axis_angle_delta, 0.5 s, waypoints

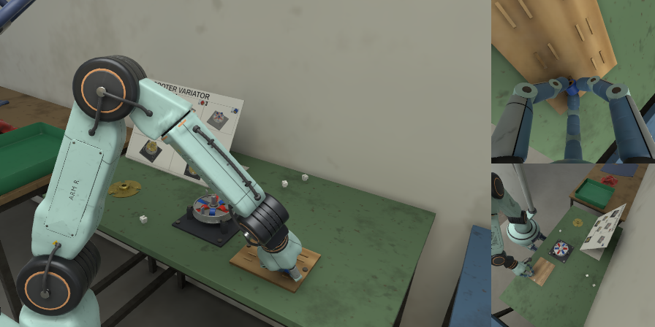R 305 -331 874, 52 -4 -85, 39 -88 27, 14, tips 0 -15 146, 12 7 146, -14 9 147. Base. Camera -375 -585 1523, 78 43 -47, 49 -87 2

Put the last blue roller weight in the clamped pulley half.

position: 2.3 7.4 5.8; rotation: -0.34 0.34 0.87 24.5; gripper: 0.0; thumb: 0.0 0.3 -0.1; index: -0.1 -0.1 -0.1; middle: 0.4 -0.3 -0.2
base: 0.0 0.0 0.0
